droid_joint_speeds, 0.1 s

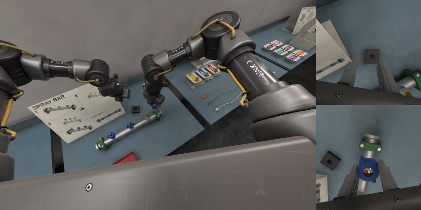R joints 98 2 -116 101 -65 0 -130, 472 -37 187, 5 -1 -100, -67 -74 -3, 35. L joints 95 23 -115 110 -58 -28 -21, 558 138 197, 42 -10 -90, -24 -97 0, 34. Torso joints 932. Base. Head -8 57. Camera 120 -10 735, 54 -8 -84, -14 -99 0

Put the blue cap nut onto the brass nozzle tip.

[-0.18, -0.33, -0.02, -0.33, 0.06, 0.10, -0.19, 0.77, 0.00, -0.02, 0.00, -0.01, -0.01, 0.01, 0.01, 0.69, -0.001, 0.000, 0.000, 0.00, 0.00, 0.00]
